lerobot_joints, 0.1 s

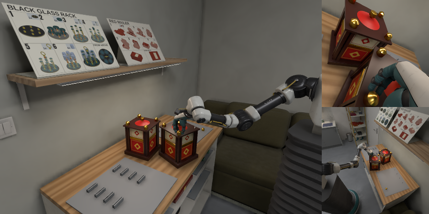R joints 41 31 67 -14 -103 74, 483 -582 241, 0 -1 -100, -14 -99 1, 23, tips 6 28 123, 25 66 125, 6 67 125, -10 42 56, -22 41 51. Torso joints 443. Base. Camera 1167 85 724, -60 -73 -33, -78 63 0
{"j1.pos": 41.3, "j2.pos": 30.9, "j3.pos": 66.9, "j4.pos": -14.2, "j5.pos": -103.3, "j6.pos": 74.0, "grip.pos": 24, "thumb_x.pos": 5.6, "thumb_y.pos": 28.3, "thumb_z.pos": 123.0, "index_x.pos": 25.4, "index_y.pos": 66.3, "index_z.pos": 124.9, "middle_x.pos": 6.0, "middle_y.pos": 66.8, "middle_z.pos": 124.7, "ring_x.pos": -10.2, "ring_y.pos": 41.9, "ring_z.pos": 56.3, "little_x.pos": -21.8, "little_y.pos": 41.3, "little_z.pos": 51.0, "t1.pos": 442.8, "forward.pos": 0.0, "left.pos": 0.0, "turn_left.pos": 0.0}

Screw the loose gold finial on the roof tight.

{"j1.pos": 41.9, "j2.pos": 31.6, "j3.pos": 68.5, "j4.pos": -13.7, "j5.pos": -104.7, "j6.pos": 72.1, "grip.pos": 34, "thumb_x.pos": 13.6, "thumb_y.pos": 23.3, "thumb_z.pos": 124.0, "index_x.pos": 24.4, "index_y.pos": 69.3, "index_z.pos": 124.9, "middle_x.pos": 6.0, "middle_y.pos": 70.8, "middle_z.pos": 124.7, "ring_x.pos": -10.2, "ring_y.pos": 40.9, "ring_z.pos": 59.8, "little_x.pos": -20.8, "little_y.pos": 39.3, "little_z.pos": 57.0, "t1.pos": 442.8, "forward.pos": 0.0, "left.pos": -0.1, "turn_left.pos": 0.0}
